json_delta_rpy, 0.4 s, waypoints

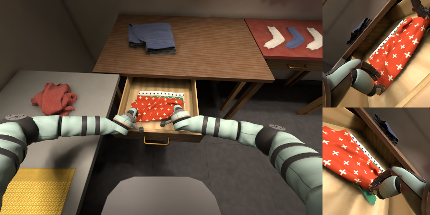R 505 -77 674, 11 -1 -99, 99 -7 11, 0, tips 14 37 103, 18 48 105, 4 49 104. L 494 141 663, 12 -1 -99, -99 7 -12, 20, tips 13 -23 104, 18 -56 105, 3 -56 105. Base. Head 0 49. Camera 152 1 1322, 53 0 -85, 0 -100 0

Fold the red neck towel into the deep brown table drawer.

{"right": {"position": {"x": 0.0, "y": 0.1, "z": -0.1}, "thumb": {"thumb_x": 3.6, "thumb_y": 28.2, "thumb_z": -17.5}, "index": {"index_x": -1.8, "index_y": -23.0, "index_z": -12.1}, "middle": {"middle_x": 0.2, "middle_y": -9.6, "middle_z": -4.7}}, "left": {"position": {"x": -0.4, "y": 1.2, "z": -16.2}, "grip": 0.55, "thumb": {"thumb_x": -0.1, "thumb_y": 13.1, "thumb_z": 0.0}, "index": {"index_x": 0.0, "index_y": -12.5, "index_z": 0.0}, "middle": {"middle_x": 0.0, "middle_y": -12.6, "middle_z": 0.0}}, "base": {"forward": 0.0, "left": 0.2, "turn_left": 0.0}, "head": {"pan": 0.0, "tilt": -0.2}}
